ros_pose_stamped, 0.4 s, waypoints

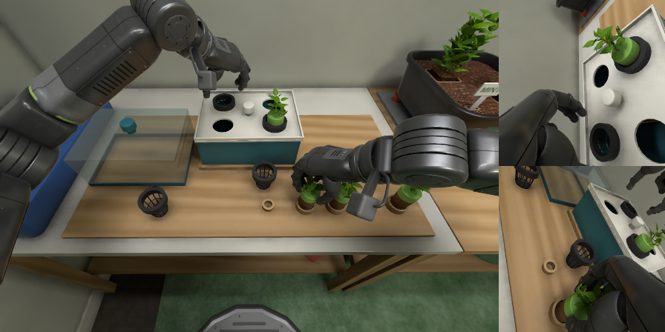R 402 -128 856, -1 0 -100, 71 70 0, 32, tips 15 22 125, 21 69 126, 4 69 125, -13 64 121, -27 66 110. L 633 59 951, 35 20 -91, -50 87 0, 71, tips 15 -3 125, 24 -89 125, 6 -89 126, -10 -41 59, -22 -40 53. Base. Head 0 41. Camera 169 -1 1244, 61 0 -79, 0 -100 0
right_pose: {position: {x: 0.4016, y: -0.1279, z: 0.8557}, orientation: {x: -0.385, y: -0.923, z: 0.001, w: 0.003}}
right_gripper: {position: 0.0317}
right_thumb: {thumb_x: 0.0150, thumb_y: 0.0222, thumb_z: 0.1246}
right_index: {index_x: 0.0213, index_y: 0.0685, index_z: 0.1255}
right_middle: {middle_x: 0.0039, middle_y: 0.0692, middle_z: 0.1255}
right_ring: {ring_x: -0.0125, ring_y: 0.0641, ring_z: 0.1214}
right_little: {little_x: -0.0272, little_y: 0.0660, little_z: 0.1097}
left_pose: {position: {x: 0.6325, y: 0.0586, z: 0.9506}, orientation: {x: -0.251, y: 0.945, z: 0.053, w: 0.201}}
left_gripper: {position: 0.0708}
left_thumb: {thumb_x: 0.0147, thumb_y: -0.0031, thumb_z: 0.1247}
left_index: {index_x: 0.0242, index_y: -0.0890, index_z: 0.1254}
left_middle: {middle_x: 0.0063, middle_y: -0.0888, middle_z: 0.1257}
left_ring: {ring_x: -0.0103, ring_y: -0.0415, ring_z: 0.0588}
left_little: {little_x: -0.0217, little_y: -0.0402, little_z: 0.0533}
base: {forward: 0.0000, left: 0.0000, turn_left: 0.000}
head: {pan: -0.002, tilt: 0.723}

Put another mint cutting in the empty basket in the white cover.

right_pose: {position: {x: 0.4022, y: -0.1273, z: 0.8837}, orientation: {x: -0.385, y: -0.923, z: 0.001, w: 0.002}}
right_gripper: {position: 0.0145}
right_thumb: {thumb_x: 0.0161, thumb_y: 0.0347, thumb_z: 0.1224}
right_index: {index_x: 0.0204, index_y: 0.0606, index_z: 0.1243}
right_middle: {middle_x: 0.0038, middle_y: 0.0633, middle_z: 0.1245}
right_ring: {ring_x: -0.0125, ring_y: 0.0620, ring_z: 0.1214}
right_little: {little_x: -0.0271, little_y: 0.0647, little_z: 0.1097}
left_pose: {position: {x: 0.5473, y: 0.0449, z: 0.9538}, orientation: {x: -0.226, y: 0.952, z: 0.049, w: 0.202}}
left_gripper: {position: 0.0742}
left_thumb: {thumb_x: 0.0147, thumb_y: -0.0022, thumb_z: 0.1246}
left_index: {index_x: 0.0240, index_y: -0.0912, index_z: 0.1253}
left_middle: {middle_x: 0.0063, middle_y: -0.0913, middle_z: 0.1257}
left_ring: {ring_x: -0.0103, ring_y: -0.0404, ring_z: 0.0649}
left_little: {little_x: -0.0217, little_y: -0.0399, little_z: 0.0581}
base: {forward: 0.0000, left: 0.0001, turn_left: 0.000}
